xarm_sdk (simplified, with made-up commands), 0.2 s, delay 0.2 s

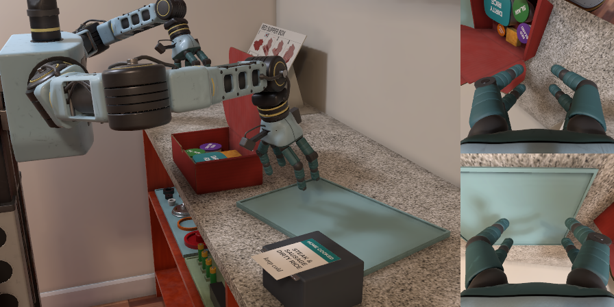R 501 -290 974, 28 10 -95, -34 94 0, 84, tips 18 -50 131, 19 50 131, -19 50 131, -19 -50 131. L 423 218 1065, 20 -43 -88, -37 80 -47, 40, tips 19 28 131, 19 -28 131, -19 -28 131, -19 28 131. Base. Camera 106 -1283 1389, 25 91 -33, 96 -27 -3
right.set_servo_cartesian([501.4, -290.2, 974.5, 179.9, 17.6, -160.3])
right.set_gripper_position(640)
right.move_thumb(18.3, -50.4, 130.9)
right.move_index(18.6, 50.0, 130.7)
right.move_middle(-18.6, 50.1, 131.0)
right.move_ring(-18.6, -50.4, 130.9)
left.set_servo_cartesian([423.5, 217.6, 1065.2, -151.9, 0.2, -155.3])
left.set_gripper_position(307)
left.move_thumb(18.5, 28.3, 131.1)
left.move_index(18.6, -28.2, 130.8)
left.move_middle(-18.6, -27.7, 131.4)
left.move_ring(-18.6, 28.2, 131.3)
base.move(0.0, 0.0, 0.0)

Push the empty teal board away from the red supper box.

right.set_servo_cartesian([500.5, -290.2, 911.6, 179.9, 17.5, -161.4])
right.move_thumb(18.3, -50.0, 130.8)
right.move_index(18.6, 49.7, 130.8)
right.move_middle(-18.6, 50.9, 131.0)
right.move_ring(-18.6, -50.7, 130.7)
left.set_servo_cartesian([423.4, 217.6, 1065.2, -151.9, 0.1, -155.3])
left.move_thumb(18.5, 28.9, 130.8)
left.move_index(18.6, -28.3, 130.8)
left.move_middle(-18.6, -28.0, 131.5)
left.move_ring(-18.6, 28.5, 131.4)
